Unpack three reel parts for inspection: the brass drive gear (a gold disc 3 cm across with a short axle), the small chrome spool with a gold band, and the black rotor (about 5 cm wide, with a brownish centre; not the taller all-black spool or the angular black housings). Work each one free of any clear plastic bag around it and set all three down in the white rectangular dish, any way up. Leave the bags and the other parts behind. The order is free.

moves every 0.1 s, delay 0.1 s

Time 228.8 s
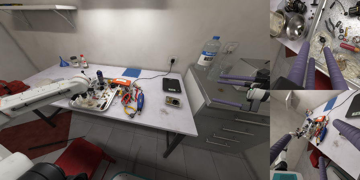C541 R597567333426524563566513574116e652585201 L397617375451572549586535536054e356572278

L516468499506507505540
L519470499505507505540
L518474499504507504516e503490505
L513481499503505503500e502494504
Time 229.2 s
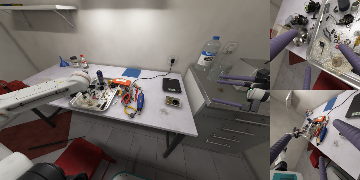C541 R597567333426524563566513574116e652585201 L405604375452564560588538530116e357570278

L507490499502503502500
hold
hold
hold
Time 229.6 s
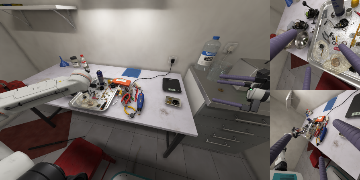C541 R597567333426524563566513574116e652585201 L408601375453561563588540527116e357568279

L499499499
hold
L499499499
hold
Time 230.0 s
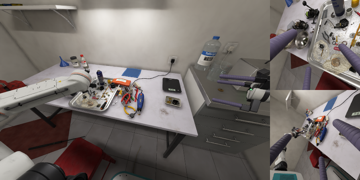C541 R597567333426524563566513574116e652585201 L407601375453561563588540527116e357569279

hold
hold
